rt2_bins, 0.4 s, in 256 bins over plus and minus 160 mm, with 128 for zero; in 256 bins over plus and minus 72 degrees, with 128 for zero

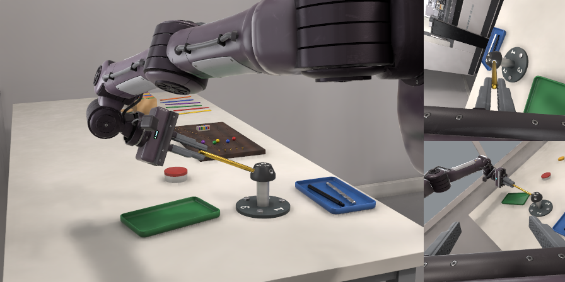R 410 -71 311, 29 91 -29, 82 -39 -42, 110. L 630 309 146, 15 -89 -43, -34 36 -87, 9. Camera -498 449 477, 95 -14 -26, -15 -99 -2

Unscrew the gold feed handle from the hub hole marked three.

0 128 127 128 128 128 128 0 128 127 128 128 129 129 204
